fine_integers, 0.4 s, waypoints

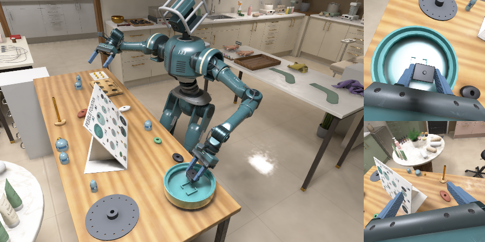R 470 -258 339, 79 14 -59, 17 -98 0, 110. L 531 515 75, 55 -17 -81, -29 -96 1, 49. Base. Camera 1128 948 820, -64 -54 -55, -67 74 5
46989,-25772,33900,-27237,-2352,-13752,11000,53054,51453,7536,28724,-4270,9192,4908,0,0,0

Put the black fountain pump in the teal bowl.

46980,-25792,33901,-27238,-2348,-13752,11000,53383,52595,6184,28933,-3898,9294,3913,-21,0,0
